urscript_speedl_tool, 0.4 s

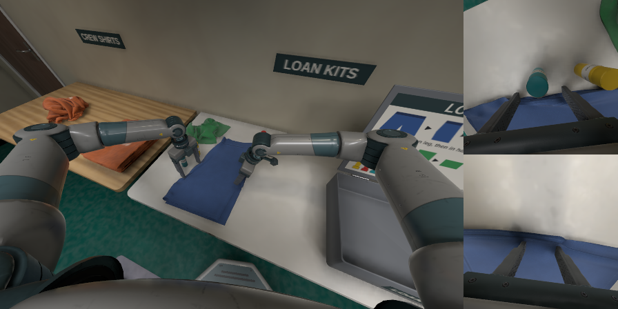R 37 641 419, -28 95 11, -37 0 -93, 69. L -210 644 470, 4 100 -3, 56 0 83, 100. Base. Head 7 49. Camera 660, 0 75 66, 100 0 0

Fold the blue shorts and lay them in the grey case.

speedl(in_tool([-0.001, 0.000, 0.000, 0.00, 0.00, 0.00]), a=5) # right
rq_move(116) # right
speedl(in_tool([-0.021, 0.013, -0.070, 0.00, -0.01, 0.00]), a=5) # left
rq_move(79) # left
set_base([0.000, 0.000, 0.000])
set_head([0.00, 0.00])
